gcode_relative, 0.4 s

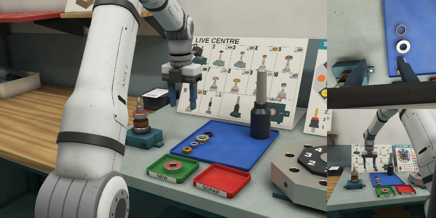R 609 190 115, 1 0 -100, 5 -100 0, 59. Base. Camera -218 -379 446, 75 58 -32, 60 -80 -6

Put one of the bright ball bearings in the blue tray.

G91 G1 X-49.5 Y58.9 Z49.4
